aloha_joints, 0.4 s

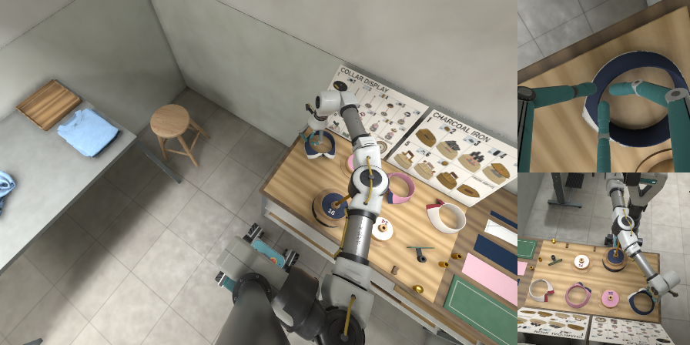R joints 92 -8 -105 33 -78 81 -85, 657 141 69, -1 1 -100, 59 -81 -1, 18, tips 0 -17 198, 13 7 197, -12 7 197. Torso joints 337. Base. Camera 65 30 1037, 29 21 -93, 58 -82 0
[1.599, -0.142, -1.830, 0.583, -1.359, 1.414, -1.489, 0.10, 0.000, -0.017, 0.198, 0.013, 0.007, 0.197, -0.012, 0.007, 0.197, 0.337, 0.000, 0.000, 0.000]

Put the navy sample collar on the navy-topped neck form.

[1.570, -0.146, -1.839, 0.572, -1.370, 1.388, -1.494, 0.19, 0.000, -0.024, 0.200, 0.020, 0.012, 0.200, -0.020, 0.011, 0.200, 0.337, 0.000, 0.000, 0.000]
